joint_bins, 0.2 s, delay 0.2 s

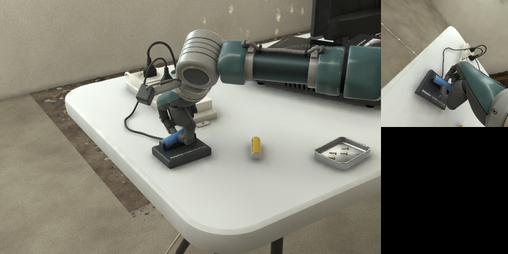R joints 66 48 -56 48 36 -67 41, 670 -535 25, -11 -13 -99, 74 -67 1, 4, tips 19 33 105, 19 58 107, 6 45 63, -10 43 56, -22 42 50. Torso joints 548. Camera 430 274 467, 23 -87 -44, -97 -24 -4

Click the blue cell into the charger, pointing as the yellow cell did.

128 129 128 132 128 125 129 0 128 127 129 128 128 128 128 128 128 128 128 128 128 128 128 128
